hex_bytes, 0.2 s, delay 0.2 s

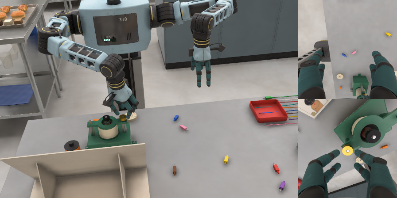R -138 721 964, 9 99 14, -86 0 50, 34, tips 19 -25 131, 19 25 131, -19 25 131, -19 -25 131. L 169 649 1085, 0 100 0, 8 0 -100, 112, tips 19 66 131, 19 -66 131, -19 -66 131, -19 66 131. Base. Camera 885, -3 57 82, 100 6 0

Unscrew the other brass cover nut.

80D7968018F880BD8FB39800800800800800800800800800800800800800800800800800800000800800800800800800800800800800800800800800800
